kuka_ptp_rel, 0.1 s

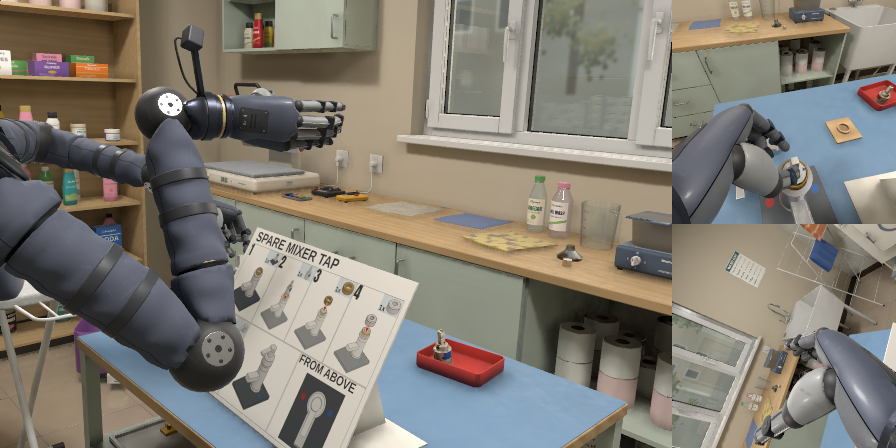R joints 46 16 -21 142 -3 -96 127, 522 -142 503, 79 60 10, 61 -78 -17, 96, tips 15 -12 123, 21 106 124, 4 106 125, -13 107 122, -28 104 102. L joints 80 69 -94 118 44 -41 98, 555 216 187, 18 -54 -82, -96 -28 -3, 10, tips 16 -29 124, 15 -65 126, 7 -43 73, -10 -41 65, -22 -39 60. Torso joints 736. Base. Camera 81 -1023 527, 49 85 -21, 87 -49 3

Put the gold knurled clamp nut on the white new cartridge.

R: PTP_REL {A1 -0.03, A2 0.01, A3 0.02, A4 -0.05, A5 0.02, A6 0.06, A7 0.00}
L: PTP_REL {A1 0.88, A2 0.54, A3 0.41, A4 0.29, A5 1.79, A6 -0.53, A7 -1.27}
L: GRIP(10.5)
